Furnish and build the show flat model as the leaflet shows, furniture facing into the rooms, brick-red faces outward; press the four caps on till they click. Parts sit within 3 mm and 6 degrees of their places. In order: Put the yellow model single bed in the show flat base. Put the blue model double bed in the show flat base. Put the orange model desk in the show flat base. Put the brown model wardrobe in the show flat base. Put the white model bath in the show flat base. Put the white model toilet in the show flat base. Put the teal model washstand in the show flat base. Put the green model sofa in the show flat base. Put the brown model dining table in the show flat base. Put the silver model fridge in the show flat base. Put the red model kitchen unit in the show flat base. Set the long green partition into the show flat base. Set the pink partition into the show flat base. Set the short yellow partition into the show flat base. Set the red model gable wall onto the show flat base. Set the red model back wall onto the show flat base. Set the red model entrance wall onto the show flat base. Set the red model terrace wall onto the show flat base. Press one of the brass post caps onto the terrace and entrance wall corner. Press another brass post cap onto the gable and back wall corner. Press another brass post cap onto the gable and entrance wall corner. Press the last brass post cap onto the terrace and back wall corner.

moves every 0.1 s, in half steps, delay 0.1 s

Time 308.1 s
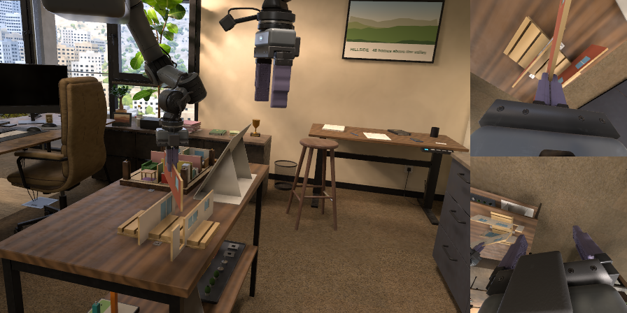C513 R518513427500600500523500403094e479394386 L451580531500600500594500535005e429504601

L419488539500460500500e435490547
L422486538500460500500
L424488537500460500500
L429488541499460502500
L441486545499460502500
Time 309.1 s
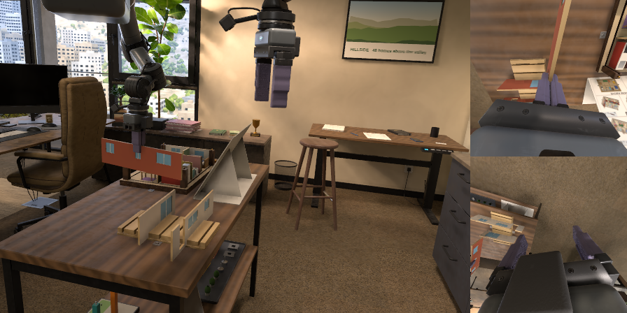C513 R518513427500600500523500403094e479394386 L421573557500600500542500591005e398484630

L537488580500458500500e494438539
L537488580500460500500e498438534
L534486581501460498500
L534486581501460498500
L534486581500460500500
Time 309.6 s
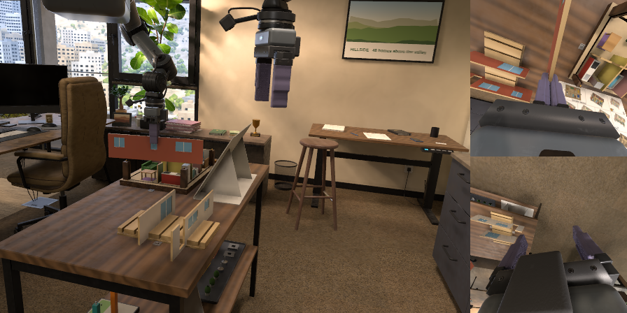C513 R518513427500600500523500403094e479394386 L430569579500600500503500600005e395468640

L537486580500460500500
L536486582500460500500
L534486581500460500500
L535486579500460500500
L535488579500460500500
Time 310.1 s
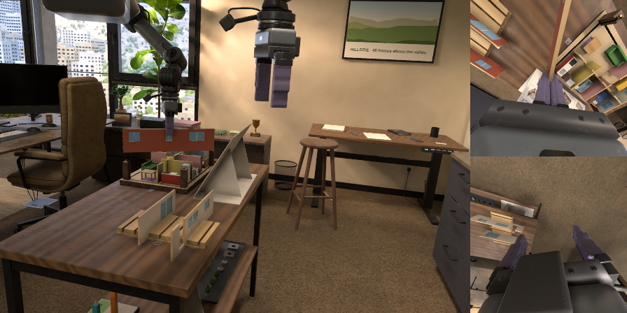C513 R518513427500600500523500403094e479394386 L440566602500600500465500594005e393455644

L537486580501460498500
L534486581501460498500
L534486581500460500500
L535486579500460500500
L535486579502460501500
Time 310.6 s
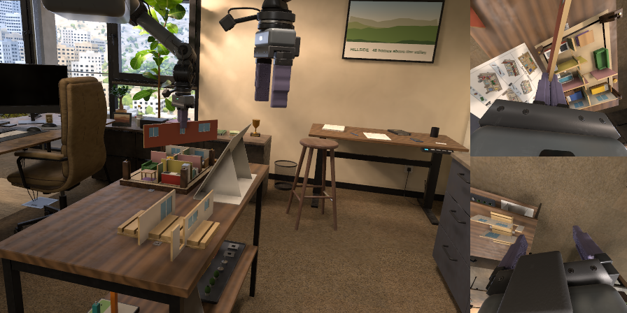C513 R518513427500600500523500403094e480394386 L449562624500600500432500573005e393449646

L536490582502460501500
L537498580500458500500
L533510575501460498500
L528530568501466498500
L524548555500472500500
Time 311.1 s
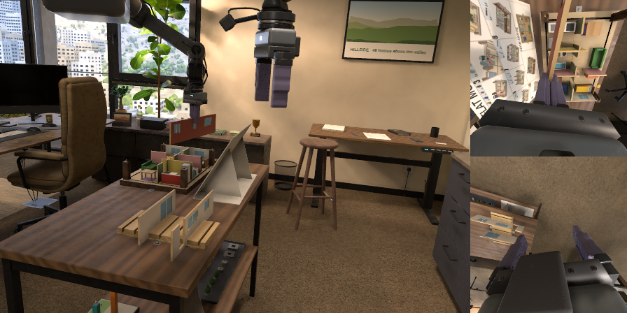C513 R518513427500600500523500403094e480394386 L459561646500600500409500542005e397452645

L519558538502480501500
L511564524503488499500
L505568515503494499500
L502562508
L503546502
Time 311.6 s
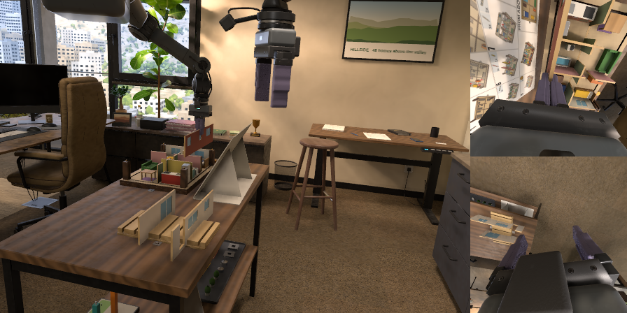C513 R518513427500600500523500403094e480394386 L463577656500600500403500525005e404465641

L500530500500500500500e513514494
L499514502
L501502503
hold
hold
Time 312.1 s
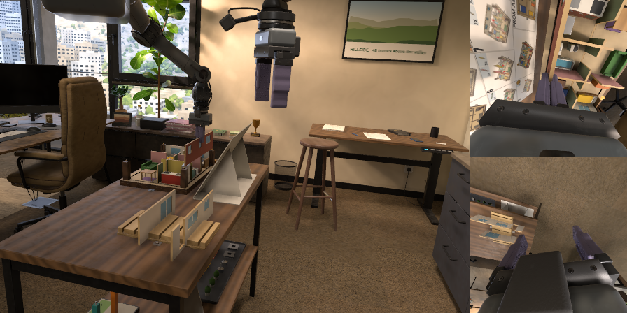C513 R518513427500600500523500403094e479394386 L463585656500600500403500525005e407470639

hold
L498506499500498500500
L498512499
L499514497
L501512498
L500512500
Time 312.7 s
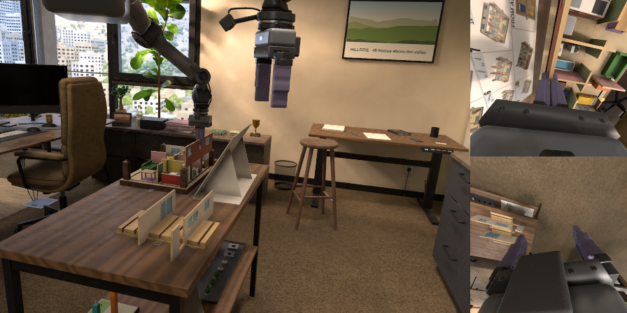C513 R518513427500600500523500403094e479394386 L463587656500600500403500524005e408471639

L500510500
L500510500
L500508500
L500504500
hold
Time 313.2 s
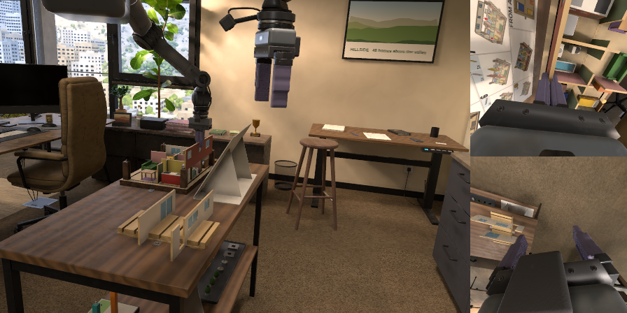C513 R518513427500600500523500403094e479394386 L463590656500600500403500524005e409473638

hold
L500510500
L500522500
L498534499
L500538500
L500542500
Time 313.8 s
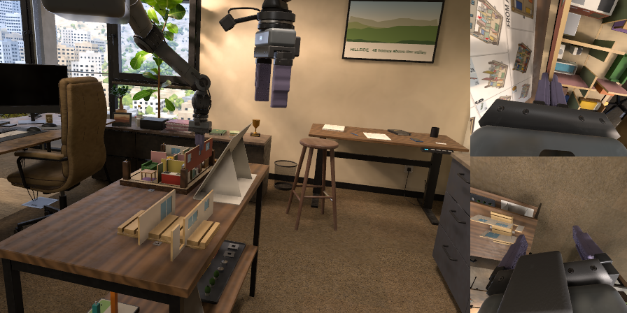C513 R518513427500600500523500403094e479394386 L463594656500600500403500524005e411476636

L500542500
L500538500
L500532500
L500524500
L502518501
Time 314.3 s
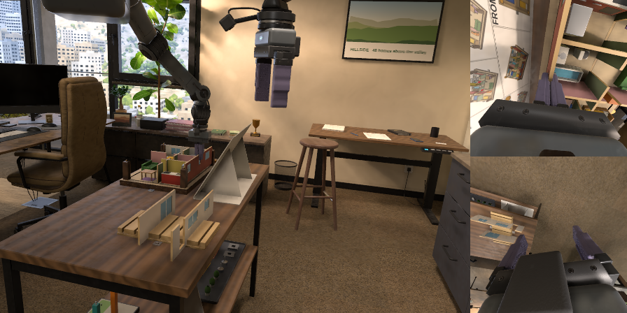C513 R518513427500600500523500403094e479394386 L463605656500600500403500525005e417483630

L499516502
L500514500
L500510500
hold
hold
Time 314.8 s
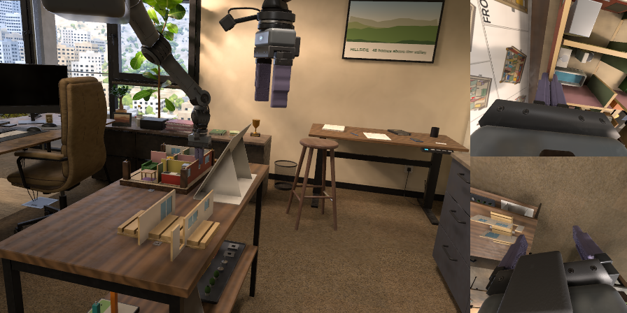C513 R518513427500600500523500403094e479394386 L463610656500600500403500524005e421486626

L500500500
hold
hold
L500502500500500500513
hold
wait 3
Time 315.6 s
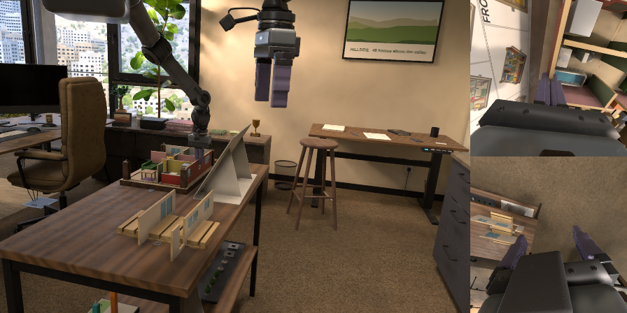C513 R518513427500600500523500403094e479394386 L463610656500600500403500524012e421486626

L500500500
L500490500
L500474500
L497454501
L495438497500502500500
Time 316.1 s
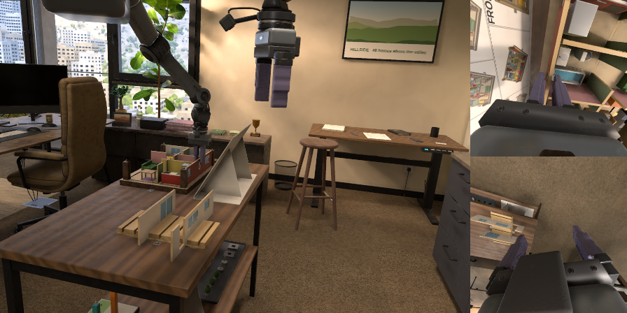C513 R518513427500600500523500403094e479394386 L463606656500600500403500524018e419485628

L487442483500512500509e454452539
L471464463500522500500e454456532
L456484442498534499500
L441496425497546501500
L436498414499550502500
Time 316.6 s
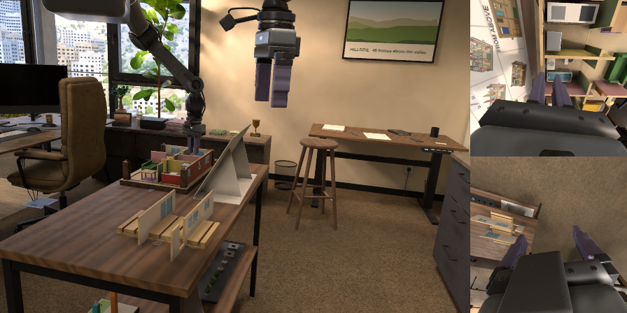C513 R518513427500600500523500403094e479394386 L456595646500600500410500544022e405473637

L432500412500552500500
L434502413498554499500
L434502413500554500500
L433500411500552500500
L432500412500552500500
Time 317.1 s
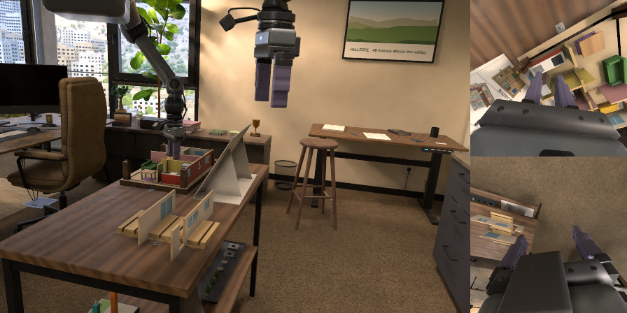C513 R518513427500600500523500403094e479394386 L438595622500600500443500582027e395467640

L433500415500552500500
L434500413497552501500
L434500413499552502500
L434500413500554500500
L443500410498554499500
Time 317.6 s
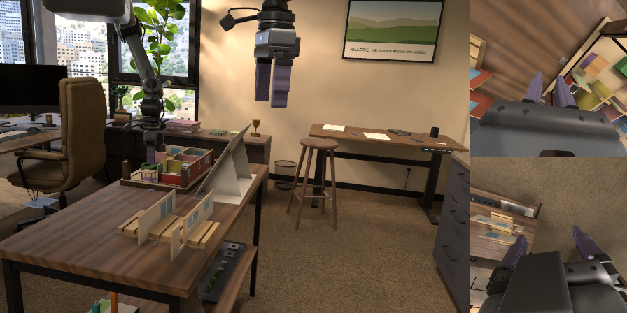C513 R518513427500600500523500403094e479394386 L419595598500600500490500599027e390467640

L459500408500556500500e502532485
L489502408500558500500
L523502411500560500500
L549500415500558500500
L567500420500554500500
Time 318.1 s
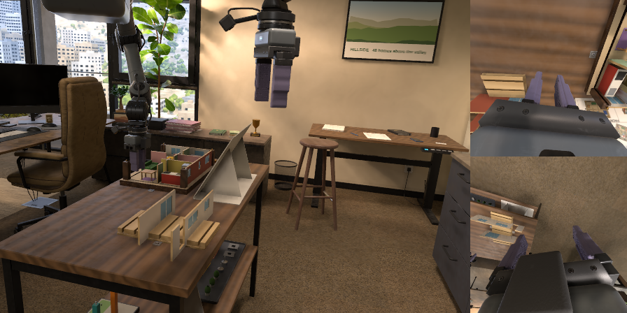C513 R518513427500600500523500403094e479394386 L416595573500600500543500590027e391477635

L579500424500552500500
L581500424500552500500e570560449
L581500424500554500500e577558442
L579500424500554500500e578554436
L579500424500552500500e580546430
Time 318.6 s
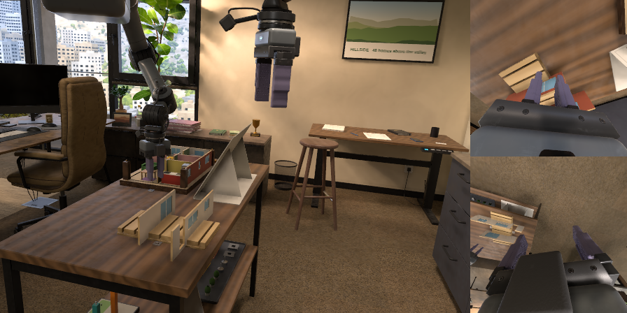C513 R518513427500600500523500403094e480394386 L437596552500600500582500557027e408494622

L579500424502552501500
L579500424502552501500
L579500424500552500500
L579498424500552500500
L579498424499552502500
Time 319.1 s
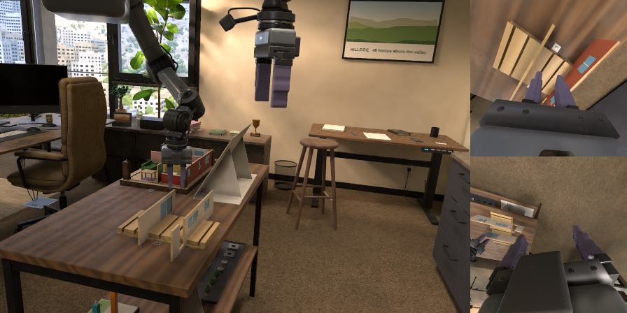C513 R518513427500600500523500403094e480394386 L459596531500600500600500510027e430503601

L570504433500546500500
L555514450500536500500
L533524466500524500500
L518530483
L506524494500504500500
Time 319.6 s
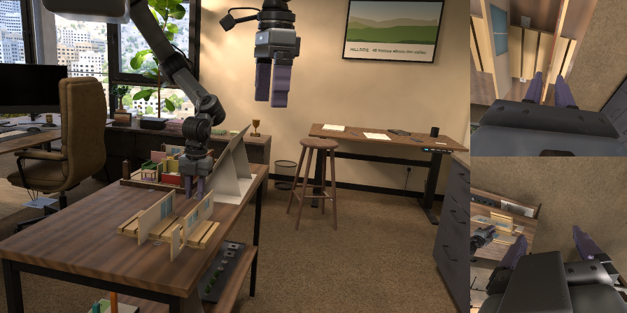C513 R518513427500600500523500403094e479394386 L474599517500600500597500476027e446503583

L500512500
L500502500
hold
hold
hold
L500510500
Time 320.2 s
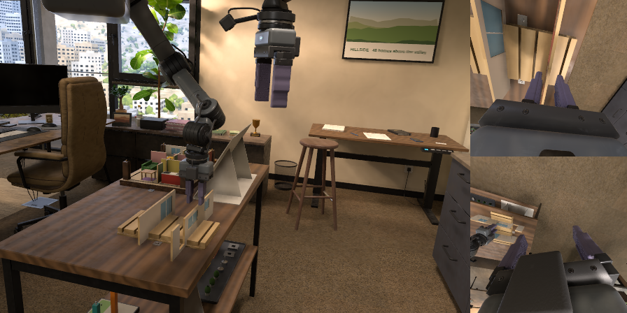C513 R518513427500600500523500403094e479394386 L474602516500600500597500475027e447503581

L500522500
L498532499
L498536499
L500534500
L500524500
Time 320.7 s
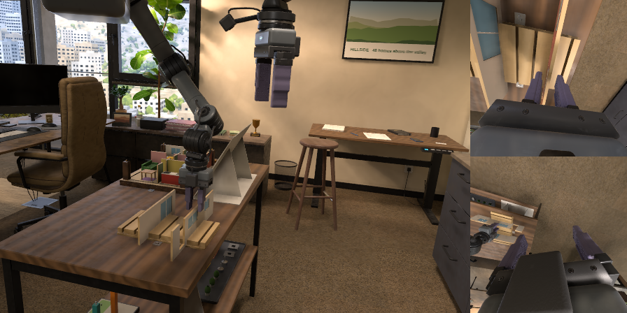C513 R518513427500600500523500403094e479394386 L474608516499600500597501475027e446504579

L500512500
L499504502
hold
L500500500500498500472
hold
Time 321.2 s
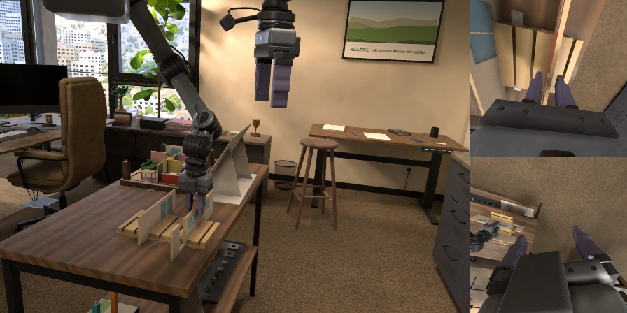C513 R518513427500600500523500403094e479394386 L474612517500600500597500475027e446504577

hold
hold
hold
hold
hold
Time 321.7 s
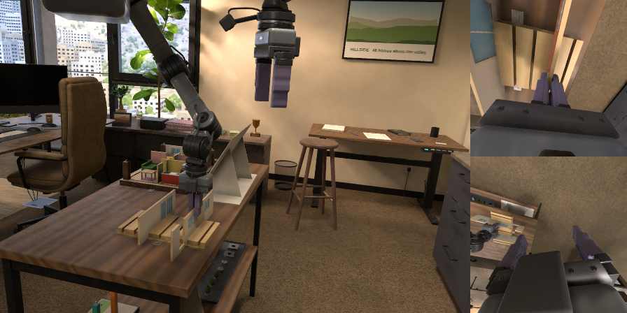C513 R518513427500600500523500403094e479394386 L474612516500600500597500476005e446504577

hold
L500498500
L500486500
L500472500
L500464500e507492519
L500464500500500500500e508492517
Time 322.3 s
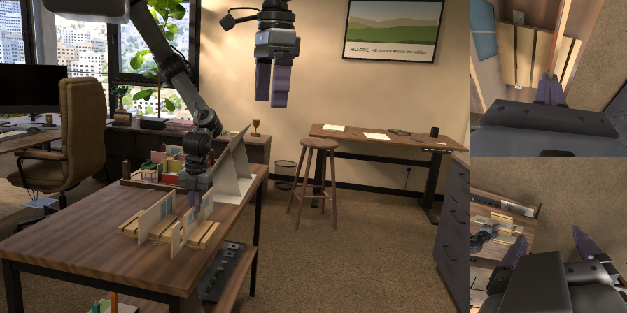C513 R518513427500600500523500403094e479394386 L474610516500600500597500476005e446504579

L502478501e504494509
hold
hold
L498500499
L498496499
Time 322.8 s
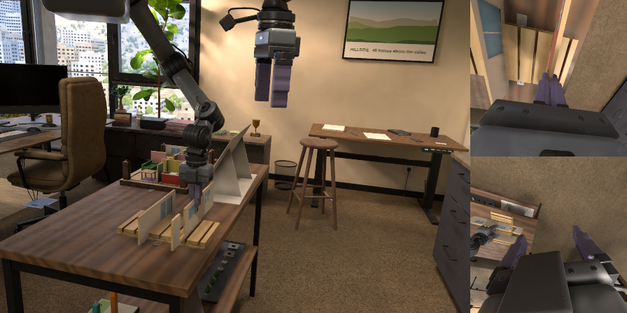C513 R518513427500600500523500403094e479394386 L474604517500600500597500476005e447503581

L500482500
L500464504
L498438511
L491420518
L482416540e497484550
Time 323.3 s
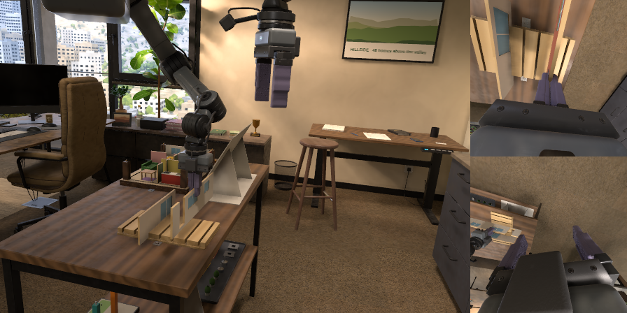C513 R518513427500600500523500403094e479394386 L473593518500600500597500476005e447502584

L472422560e508466569
L464440579e504456583
L457462591e478462590
L451482597e453468593
L451494599e440468592
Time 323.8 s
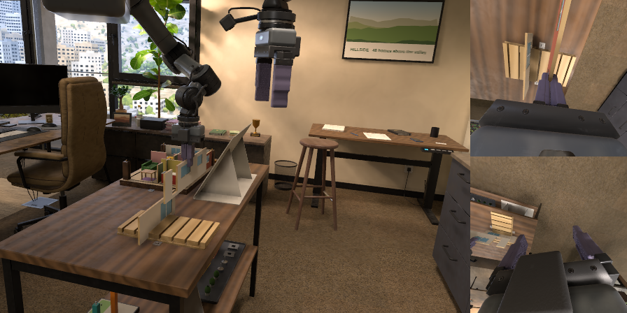C513 R518513427500600500523500403094e479394386 L464577537500600500597500476005e445494604

L453498600
L453500600
L451500599
L451500599
L453500600
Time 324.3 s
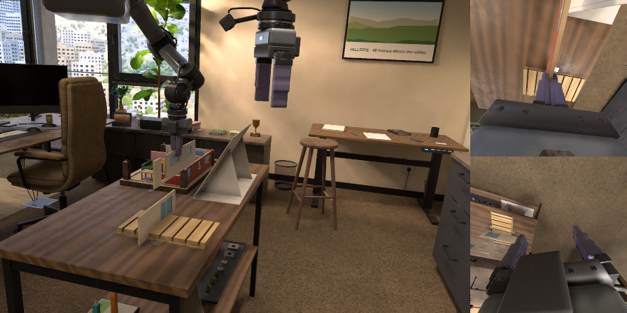C513 R518513427500600500523500403094e479394386 L451577565500600500597500476005e425483628

L453500600
L453500598
L451500599
L451500599
L453500600
